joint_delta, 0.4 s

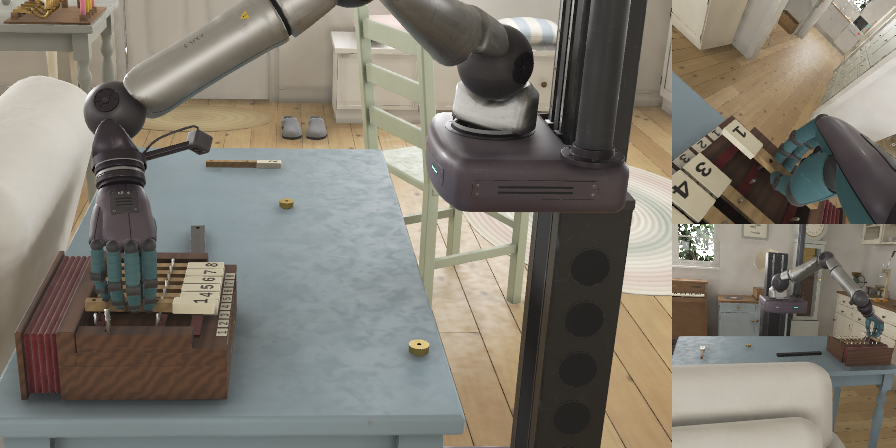R joints -40 63 -24 61 -110 -66 74, 551 408 900, -3 6 -100, -19 98 6, 7, tips 16 36 124, 21 59 125, 4 57 125, -12 53 121, -27 54 109. Torso joints 694. Base. Camera 374 1519 1431, -5 -93 -36, -100 4 2

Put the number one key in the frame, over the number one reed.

R501510501495501500501493t499514495i499490497m500497498r500497499l500500500 B500500500
